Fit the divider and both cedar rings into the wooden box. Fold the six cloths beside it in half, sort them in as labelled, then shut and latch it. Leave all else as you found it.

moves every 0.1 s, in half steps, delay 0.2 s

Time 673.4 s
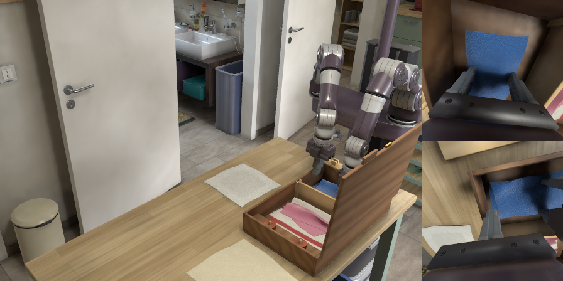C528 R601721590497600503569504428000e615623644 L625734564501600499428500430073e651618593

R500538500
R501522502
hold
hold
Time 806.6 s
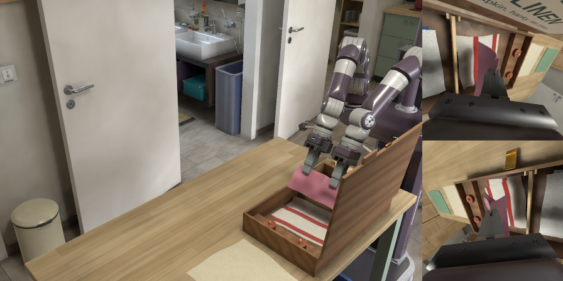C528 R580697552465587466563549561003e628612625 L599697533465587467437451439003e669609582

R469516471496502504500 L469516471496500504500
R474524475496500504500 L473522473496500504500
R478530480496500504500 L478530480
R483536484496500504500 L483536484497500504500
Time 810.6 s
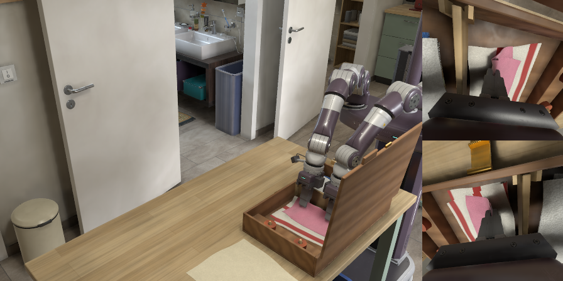C528 R584731555486598487571519568003e620636614 L603731536486598487429481432003e658633573

R510498506504500496500 L510500506504500496500
R507498505 L509498504503500496500
hold
hold
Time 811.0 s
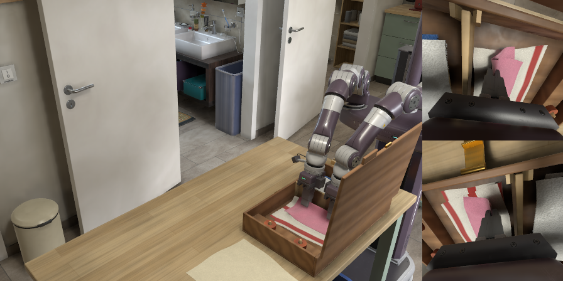C528 R586731556490599491571514569003e620637614 L605731537490599490429486431003e658633573

L501498502
R501498502500500500510 L501498502500500500507
R503498501499500498507
R504498503501500497512 L503498501502500499514
hold
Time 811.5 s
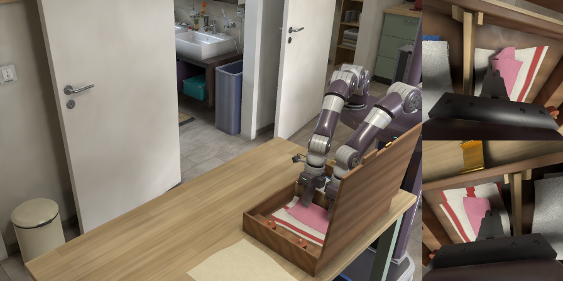C528 R586731556490599491571514569012e620637614 L605731537490599490429486431010e658633573

R502498504502500499500 L504498503502500499500
R505494506504500496500 L505496506503500496500
R509490509506498495500 L509490509505500493500
R507482510504500496500 L509482509
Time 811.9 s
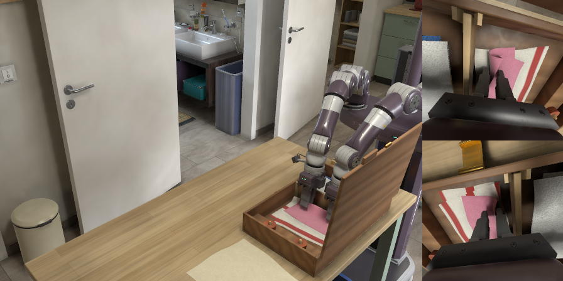C528 R586731557491599492572512569019e620638614 L605731537491599492428488431018e658633573

R506474508503500496500 L506474508503500496500
R504466504 L502466504
R500462500500500500500 L500462500500500500503
R496460497 L499462498
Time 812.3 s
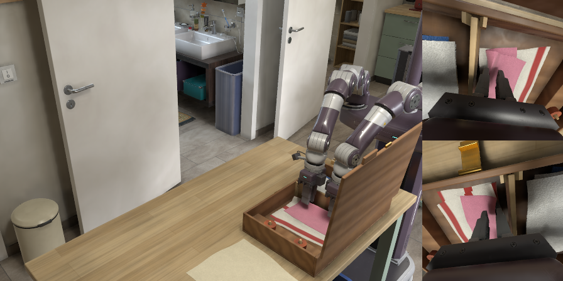C528 R588728558495600495572507569019e620635615 L606727538495600495428492431018e659631573

R496460497499500503517 L499460498499500503514
R497456499496500504500 L496454497496500504500
R499450503492500506524 L496450502494500505515
R498448505493500508500 L497446504493500508500
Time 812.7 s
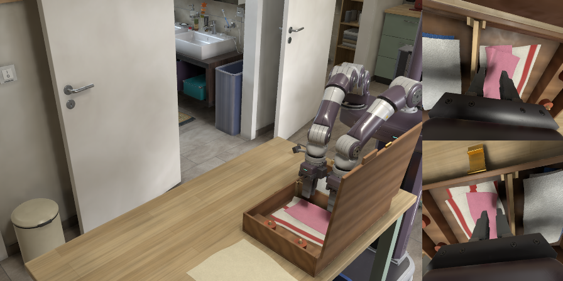C528 R587719557493600494572509569036e621630616 L606719538493600494428491431035e661626574

R497446504493500508515 L497446504491500509515
R496446502493500508500 L496448502493500508500
R496450502493500508500 L496452502493500508500
R498468501 L498468501
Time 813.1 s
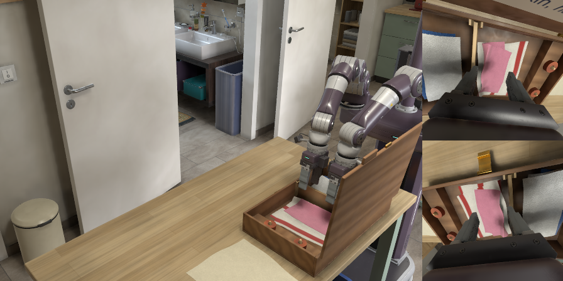C528 R586709557488599488571517568066e623620620 L605708538487598488429483432065e664617577

L501486502
hold
hold
hold
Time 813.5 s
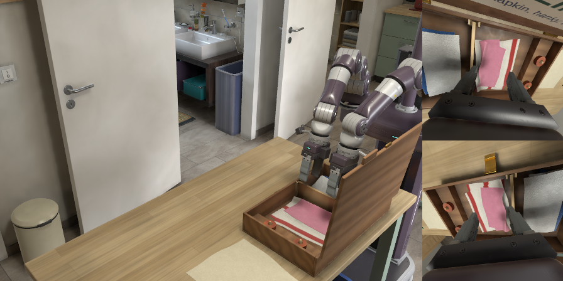C528 R585703557485598486570520568066e624618621 L604703538485598486429479432065e666615578

B500494500
B499484500
B498471500
B497460500
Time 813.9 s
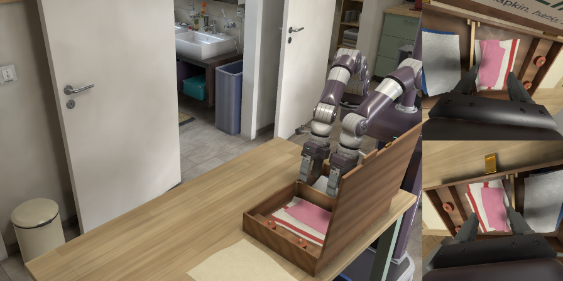C528 R585703557485598486570520568066e622618623 L604703538484598486430479432065e664615581

B497450499
B497443499
B496437500
B496434500
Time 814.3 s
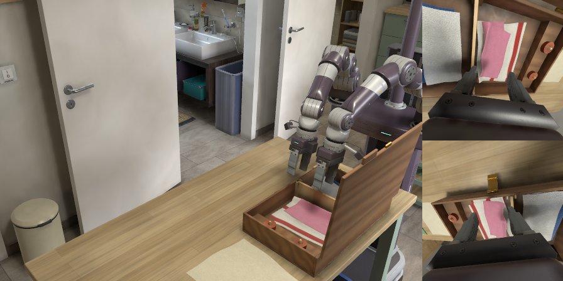C528 R573703572485598486571520568066e609618639 L591703553485598486429479432065e651615596

B496433499
B496434499
B496438500
B496444500
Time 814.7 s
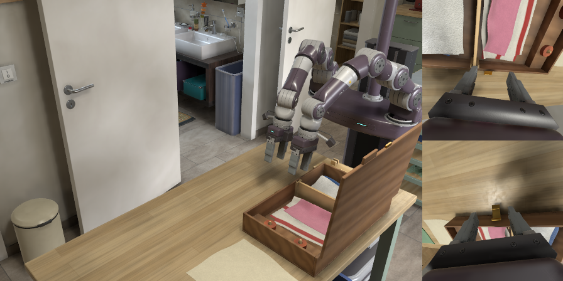C528 R554703593485598486571520568066e591618660 L573703574485598486429479432065e632615617

R504498500 B497451499
B497460499
B498471500
B499484500
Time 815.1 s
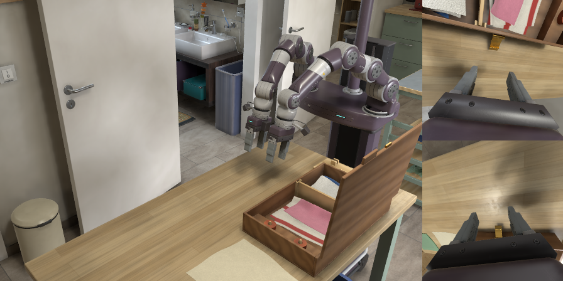C528 R539703612485598486571520568066e577618677 L558703592485598486429479433065e619615633

B500493500
B500492500
B499482500
B499470500
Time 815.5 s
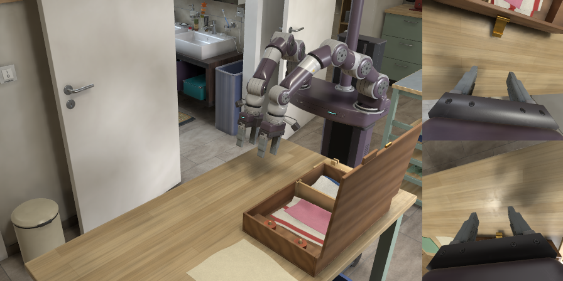C528 R535703616485598486571520568066e574618681 L554703596485598486429479433065e615615637

B498459500
B498450500
B497443500
B497438500
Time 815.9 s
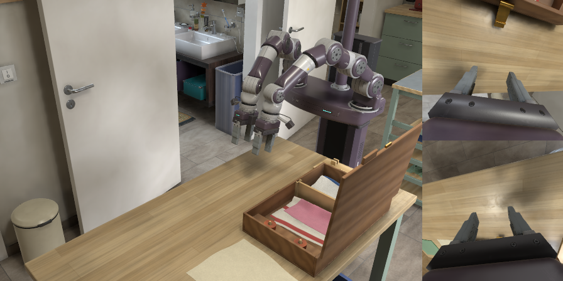C528 R526703626485598486571520568066e563618693 L545703607485598486429479433065e604615650

B497434499
B497432499
B497432500
B497433500
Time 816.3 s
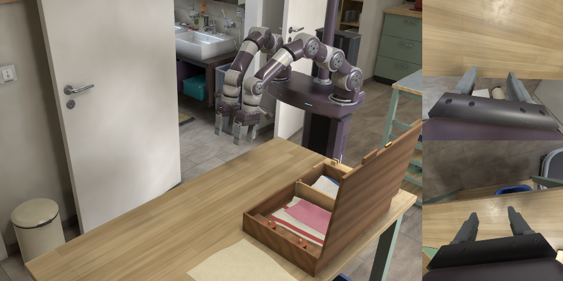C528 R509703646485598486571520568066e545618713 L528703627485598486429479433065e587615670

B497437500
B497443499
B497450499
B498459500
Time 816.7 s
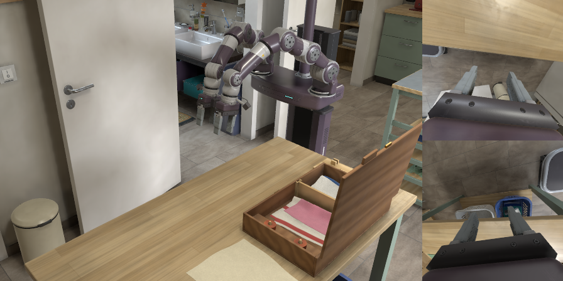C528 R490704668485598486571520568066e528618734 L509703648485598486429479433065e569615691

B499469500
B499480500
B500491500
B507494500
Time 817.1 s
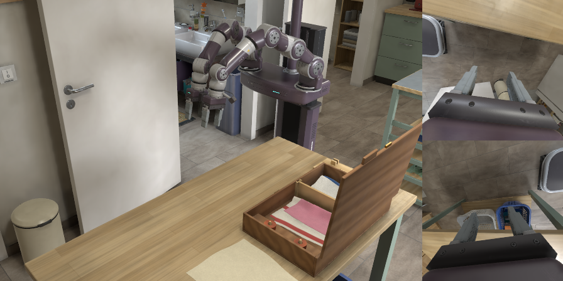C528 R479703680485598486571520567066e519618744 L498703661485598486429479433065e560615701

B519488500
B532479500
B541473500
B544471500
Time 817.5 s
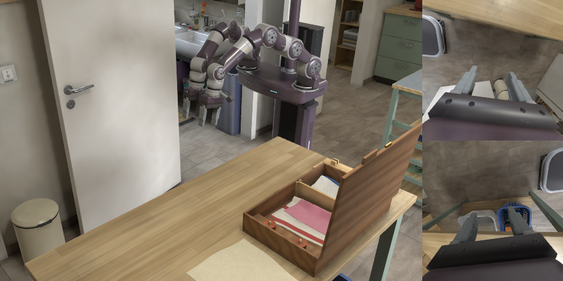C528 R475703679484598486571521568066e510618743 L494702660484598486429478433065e551615700

B540473500
B530480500
B516489500
B507497502
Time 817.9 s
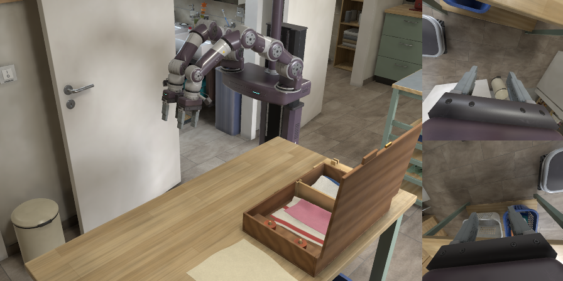C528 R451704676486598486571520568066e491618740 L470704656485598486429480433065e532614697

B506498506
B513496510
B521492516
B529489521
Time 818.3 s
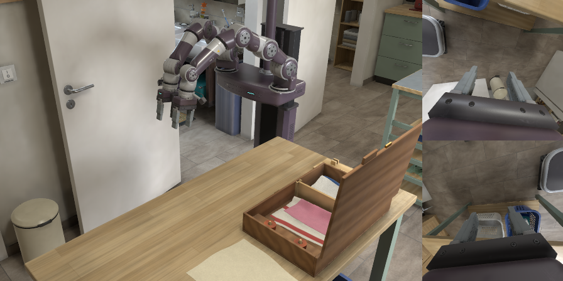C528 R451702674485598486570521568066e487618737 L470702655484598485430479432065e529614695

B535486526
B541485530
B547483534
B551482538
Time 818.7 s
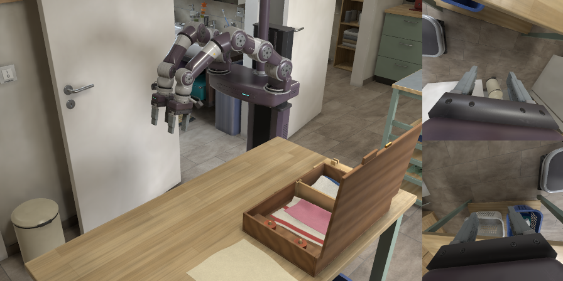C528 R443704661486598485566520573066e476618725 L464703642486598485434479427065e521615686

B555481541
B559480544
B562478545
B563478547
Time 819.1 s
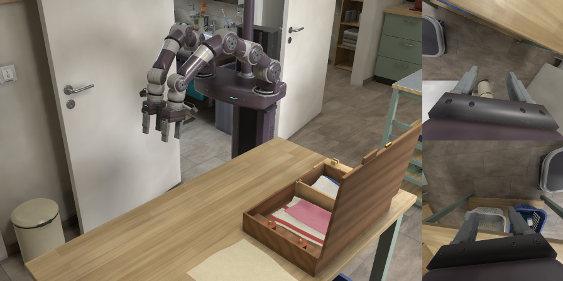C528 R437703638488598484557520580066e461618705 L459703622488598483443479421065e510615671

B564478547
B564478548
B564478547
B562478546
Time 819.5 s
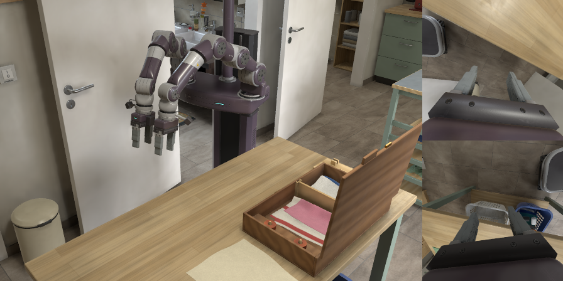C528 R431703609490598482545520587066e446618678 L455703596490598482454479413065e499615652

B560479544
B556480541
B552482538
B547483535
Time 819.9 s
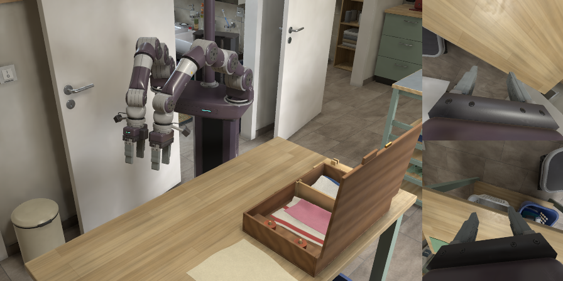C528 R430704580493598481533520592066e435618652 L455703571493598481466479408065e492614633

B542485531
B536487527
B529489522
B522491517
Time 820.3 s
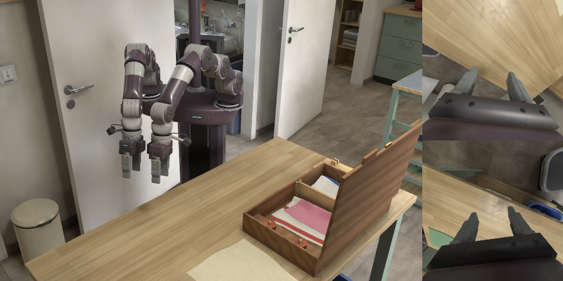C528 R431704557495598480523520595066e430617632 L458703551495598480477479405065e488614618

B516494512
B509497506
B503498504
B503494507
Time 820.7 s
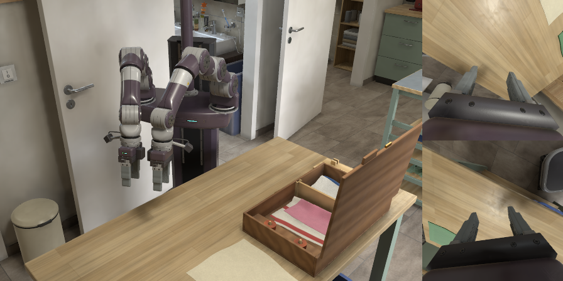C528 R433703549496598480520520596066e428617625 L459703544496598480480479404065e487614613

B507487514
B512480522
B517474529
B522468536
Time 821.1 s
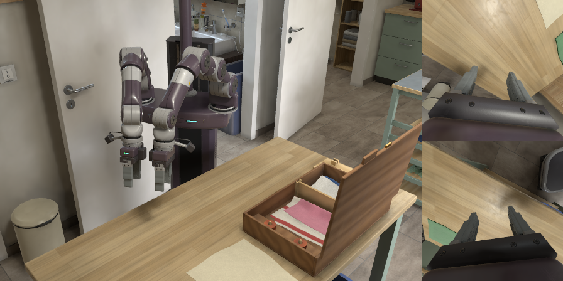C528 R434703548496598480517521596066e426618621 L461702543496598479483479404065e485615611

B525462543
B528457550
B531453555
B535450559
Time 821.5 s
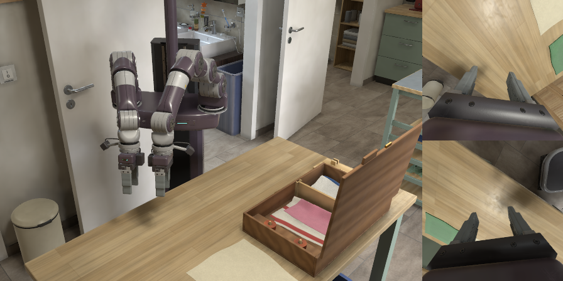C528 R435704537499598480506520598066e419618609 L462703535498598479494479402065e478615606

B537446563
B540443567
B541441569
B542440570
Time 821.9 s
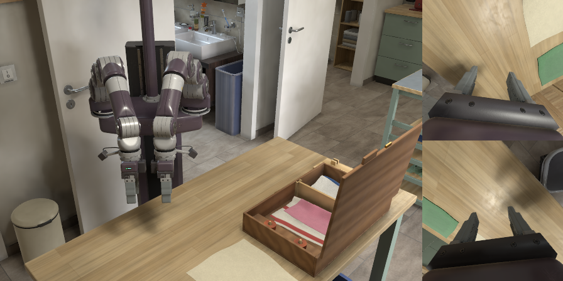C528 R440703523502598480488520597066e411618589 L467703526502598479511479403065e470615598

B542440571
B542440571
B541441569
B540442567
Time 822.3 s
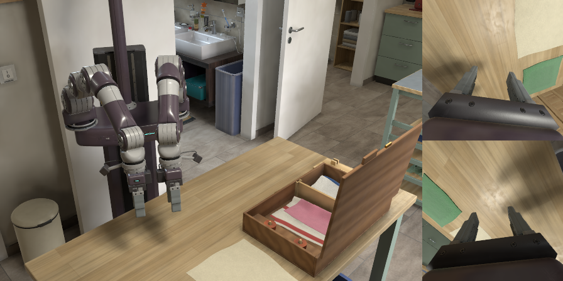C528 R448703506506598481469520593066e407618566 L474703515506598480531479407065e463615587

B538445565
B535448561
B533452556
B530456551
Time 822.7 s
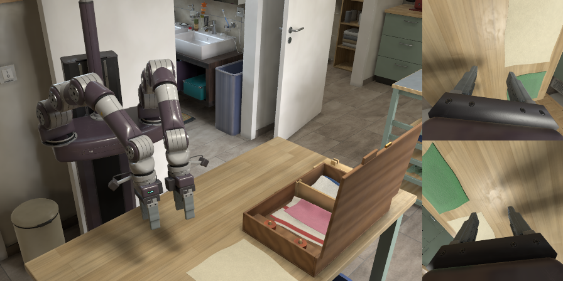C528 R459704493510598482451520585066e407618544 L483703507510598482549479415065e458615575

B526461546
B522466539
B518472532
B514478525
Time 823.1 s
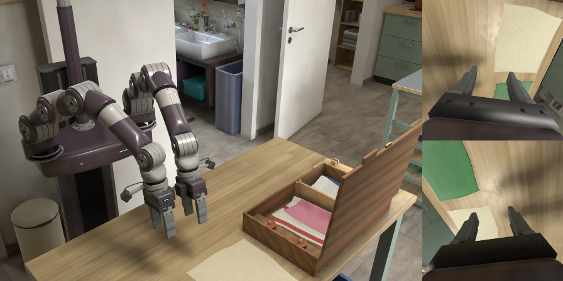C528 R469704485512598484439520577066e410618529 L491703502513598484561479423065e456615567

B510484518
B505491510
hold
hold
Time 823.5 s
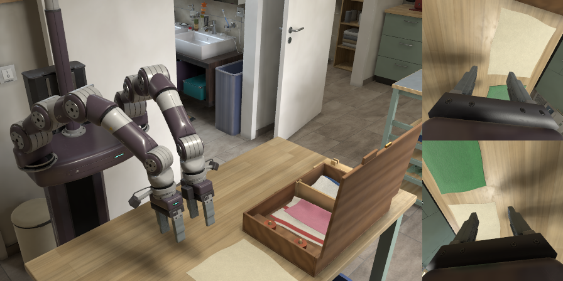C528 R474704482514598485434520572066e411618523 L494703500514598484566479427065e456614563

hold
hold
hold
hold
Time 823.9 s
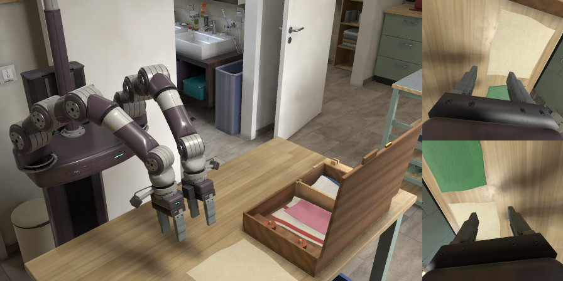C528 R475703482514598485434520572066e411618523 L495703501514598484566479428065e456615563

hold
hold
R485512479499500498491 L505512502499500498491
R472526454496498497481 L513528498498502496481
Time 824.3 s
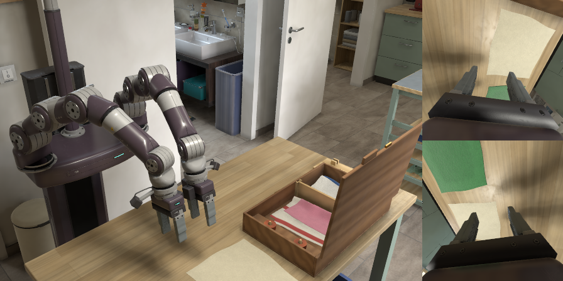C528 R475704482514598485434520572066e411618523 L495703500514598484566479428065e456615563

R465534439496498497500 L517536494498502496500
R466534441496498497491 L517536494498502496491
R467534443 L517534498498502496500
R465532444496500497491 L515532499497502495490
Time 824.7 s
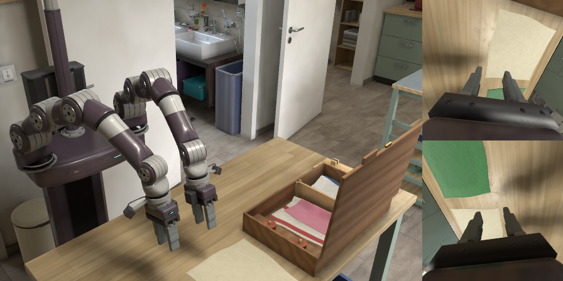C528 R469709472515597484434522571037e409621516 L498709499515597483565477427037e458619561

R467532443496498496500 L515534499
R467532443496498496490 L516534496496502497491
R468532447 L516534496496502497500
R472532454496500497495 L514534497497502495495
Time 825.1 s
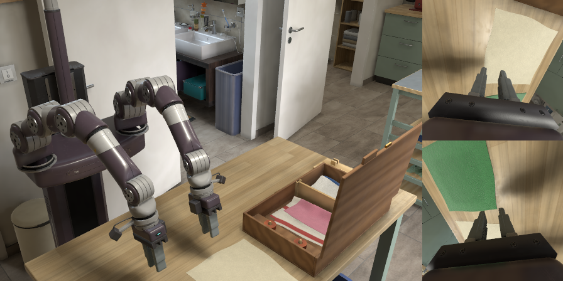C528 R463717460518597482433525570019e406625509 L501716498517597482563475427018e460625559

R478532462 L513534498498502496500
R483532471497500499496 L510534497499500498496
R489534479 L508534498
R491534482 L506534499500500500497
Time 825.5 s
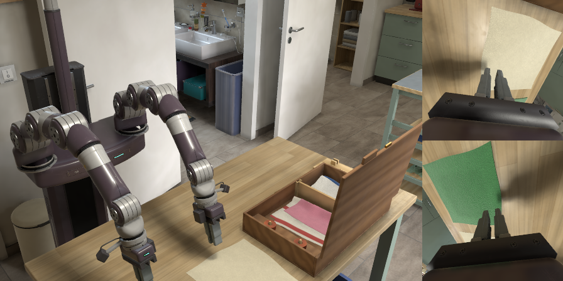C528 R457725450519596480433527569009e405631503 L505725497519596480562473426009e462631557

R492534484 L506534499
R493530486 L506530499
R495518491 L504518500
R496504497500500500503
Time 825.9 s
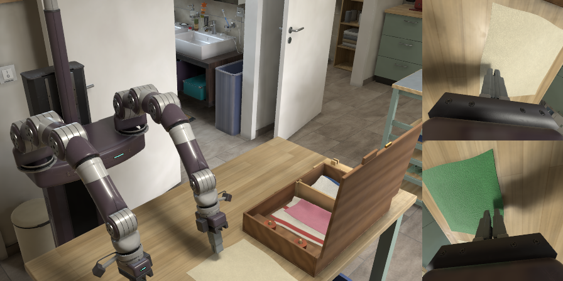C528 R456732446519596480433528569009e405638500 L506732497519596481562473426003e464637556

R497498504500500500503
R497498504500500500495
R499498503
hold
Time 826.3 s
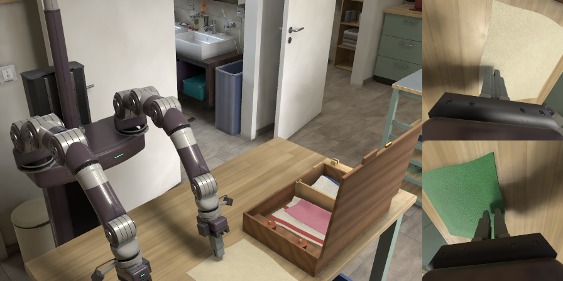C528 R455733445519596480434527569012e404639500 L507734496519596481562473426003e464638556

hold
hold
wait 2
R497496504 L498498505
hold
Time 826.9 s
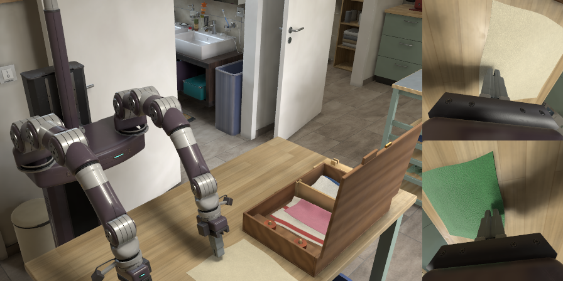C528 R455733445519596480433527569005e404639500 L507734496519596481562473426003e464638556

hold
hold
R499500503
R499502503 L498502501
R499506503 L498506501
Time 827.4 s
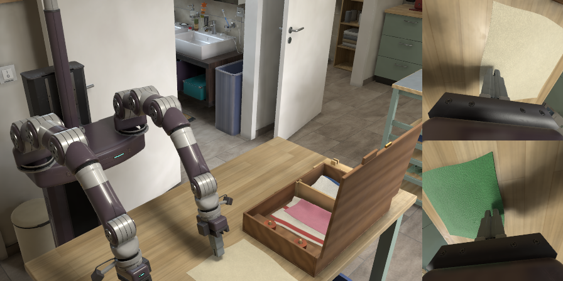C528 R455733446519596480433527569005e404639500 L507734497519596481562473426003e464638556

R499506503 L499508503
R498506501 L499506503
R498506501 L499506503
R499506503 L498506501
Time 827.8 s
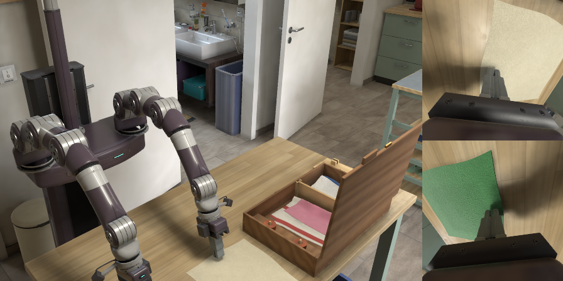C528 R455735446519596480433527569005e405640500 L507735497519596481562473426003e465639556

R499506503 L499506503
R499506503 L499506503
R496506502 L499506503
R499498503 L499498503
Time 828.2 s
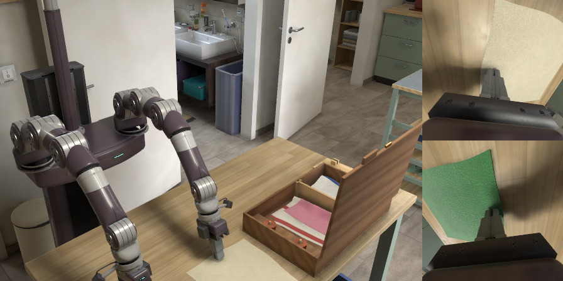C528 R455737446519596480433527569005e405642500 L507737497519596480562473426003e465640555

hold
hold
hold
hold
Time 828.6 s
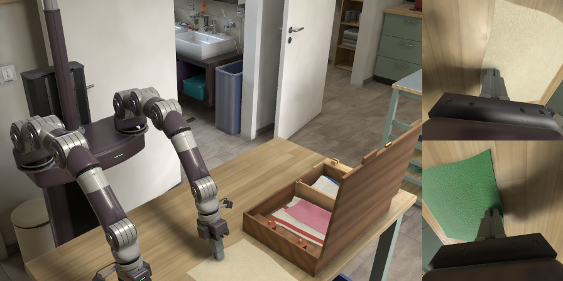C528 R455737446519596480433527569005e405642500 L507737497519596481562473426003e465640555

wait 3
R498500501 L498500501
hold
R498500501 L498502501
hold
R498502501
hold
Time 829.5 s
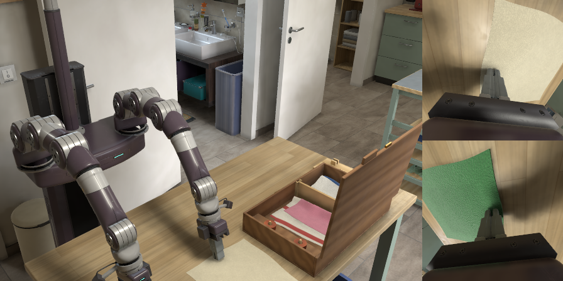C528 R455737446519596480433527569005e405642499 L507737497519596480562473426003e465641555

L499502503
R493502508 L493502508
R486502516501500502500 L484502517
R479504524 L477504525501500502500
R477506530502500504500 L472508530502500504500
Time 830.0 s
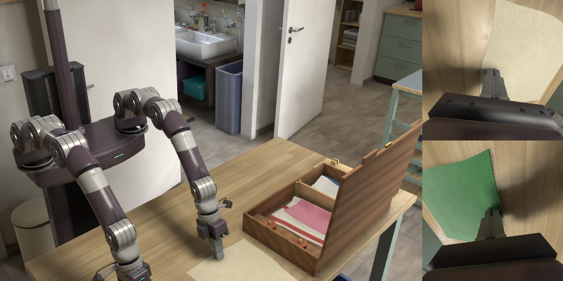C528 R454737447519596480433527569004e405641500 L506737498519596480562472426002e464639556

R474508533504500503500 L472508532504498503500
R472510534504500503500 L469510536504498504500
R467512537504500504500 L467512537504498504500
R464514540 L464514540506500504500
